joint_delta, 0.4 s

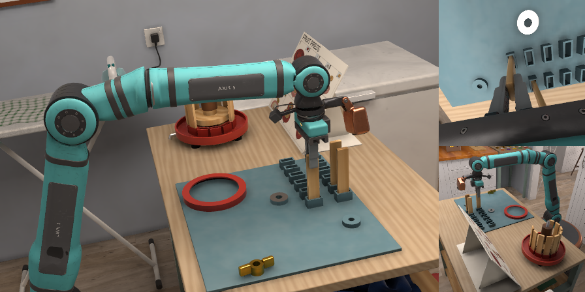R joints 1 12 81 0 87 -6, 782 -9 138, 0 0 -100, -10 100 0, 10. Base. Camera 486 -1265 820, 5 90 -43, 99 -11 -11

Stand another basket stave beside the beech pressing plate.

R500501466500534501490 B500500500
